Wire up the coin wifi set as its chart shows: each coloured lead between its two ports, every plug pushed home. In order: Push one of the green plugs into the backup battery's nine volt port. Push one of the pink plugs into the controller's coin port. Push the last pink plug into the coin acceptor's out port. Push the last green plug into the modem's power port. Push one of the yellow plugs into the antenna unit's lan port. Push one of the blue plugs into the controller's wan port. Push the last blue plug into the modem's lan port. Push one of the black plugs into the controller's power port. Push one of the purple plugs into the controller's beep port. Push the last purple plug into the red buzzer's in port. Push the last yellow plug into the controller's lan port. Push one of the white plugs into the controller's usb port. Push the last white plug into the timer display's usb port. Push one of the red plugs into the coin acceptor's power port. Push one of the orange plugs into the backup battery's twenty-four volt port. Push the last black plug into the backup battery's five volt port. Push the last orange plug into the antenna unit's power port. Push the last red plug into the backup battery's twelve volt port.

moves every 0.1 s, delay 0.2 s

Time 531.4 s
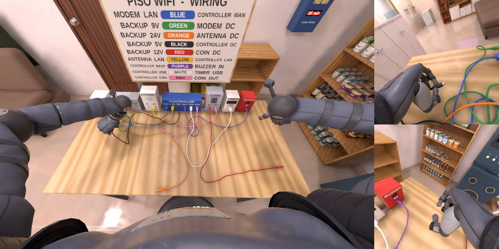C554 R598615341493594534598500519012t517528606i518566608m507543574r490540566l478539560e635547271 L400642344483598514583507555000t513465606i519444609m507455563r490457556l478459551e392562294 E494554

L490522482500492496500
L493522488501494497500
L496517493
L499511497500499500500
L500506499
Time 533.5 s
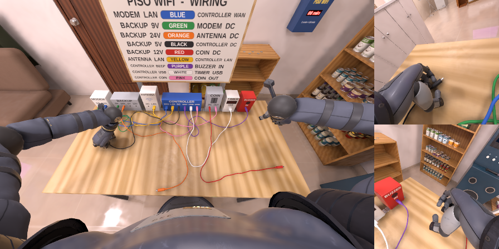C554 R598615341493594534598500519012t517528606i518566608m507543574r490540566l478539560e635547271 L394655333489599512573500568012t517472607i517434608m506456573r490460564l478461556e386568286 E494554

Ll500500502
hold
Ll500500502
hold
L500500500500498500500
L500500499500493500500
L500500498500489500500
L500501497500487499500
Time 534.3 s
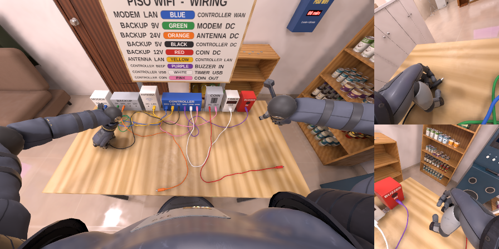C554 R598615341493594534598500519012t517528606i518566608m507543574r490540566l478539560e635547271 L394655333488599512571500570011t518472607i517434608m506457574r490460566l478461560e386568286 E494554

L499501498500488500500
L499502499500492500500
L500503499
hold
L500503500500500500500i500501500
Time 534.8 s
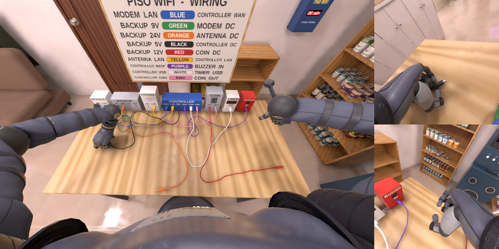C554 R598615341493594534598500519012t517528606i518566608m507543574r490540566l478539560e635547271 L393655332486599510557500582011t517472606i517434608m506457574r490460566l478461560e387570287 E494554

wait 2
Lt500495500i501505500
hold
Li501505500
Li500505500
hold
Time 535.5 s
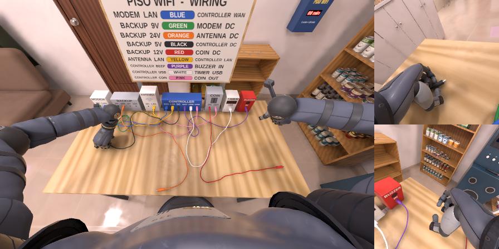C554 R598615341493594534598500519012t517528606i518566608m507543574r490540566l478539560e635547271 L393655333486599510557500582005t518468606i518439607m506456574r490460566l478461560e387570287 E494554

Lt500498501i500504501
Lt500497501i500502501
Lt500501500i500501500
Lt500498498i501503498m500500499r500500499l501500498
Lt500495497i501506496m500500497r500500497
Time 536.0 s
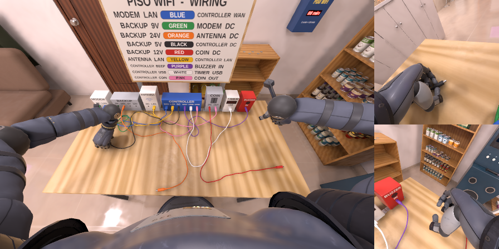C554 R598615341493594534598500519012t517528606i518566608m507543574r490540566l478539560e635547272 L393655333486599510557500582002t518466607i518442608m506456574r490460566l478461560e387570287 E494554

Lt500494497i501506497l501500497
L500502500t500493498i501507498m500500497r500500497
Lm500500497r500500497l501500497
Lm500500497r500500497
Li501506497m500500497r500500497l500500498
